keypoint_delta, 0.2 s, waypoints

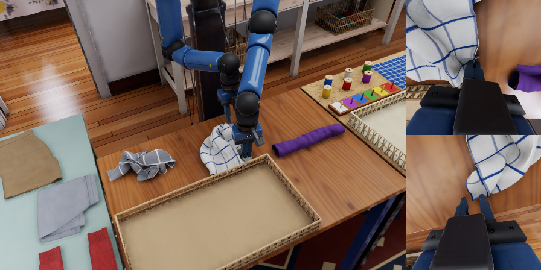R 58 826 941, 4 99 -13, -95 0 -30, 30. L 95 858 777, 1 100 -2, 98 0 18, 4. Base. Camera 872, -5 70 72, 100 7 0

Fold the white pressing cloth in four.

R500500500 L500503501496500499505500501 B500500500
